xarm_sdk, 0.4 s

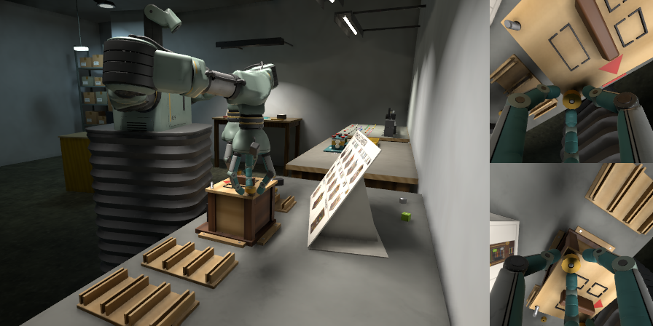R 426 -318 156, 0 0 -100, -97 26 0, 36, tips 0 -26 146, 23 14 147, -22 13 146. L 355 -146 157, 0 1 -100, -34 -94 -1, 37, tips 0 27 147, 23 -13 147, -23 -13 146. Base. Camera 556 -1059 387, -19 96 -22, 98 19 1
right.set_servo_cartesian([426.3, -318.3, 156.0, 179.8, 0.1, -104.9])
right.set_gripper_position(218)
right.move_thumb(0.0, -25.9, 146.2)
right.move_index(22.9, 13.6, 146.6)
right.move_middle(-22.3, 13.5, 146.1)
left.set_servo_cartesian([354.8, -146.1, 156.8, -179.7, -0.1, -20.2])
left.set_gripper_position(222)
left.move_thumb(0.0, 26.8, 147.0)
left.move_index(23.1, -13.4, 146.7)
left.move_middle(-22.6, -13.2, 146.4)
base.move(0.0, 0.0, 0.0)

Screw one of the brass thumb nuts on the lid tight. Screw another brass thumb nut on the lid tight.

right.set_servo_cartesian([425.9, -318.2, 157.0, 180.2, 0.1, -42.7])
right.set_gripper_position(216)
right.move_thumb(0.0, -25.5, 146.2)
right.move_index(22.6, 14.4, 146.0)
right.move_middle(-22.2, 13.5, 146.1)
left.set_servo_cartesian([354.4, -145.8, 157.4, -180.1, -0.5, 40.7])
left.set_gripper_position(219)
left.move_thumb(0.0, 26.3, 146.6)
left.move_index(23.1, -13.5, 146.4)
left.move_middle(-22.2, -13.6, 146.4)
base.move(0.0, -0.1, 0.0)
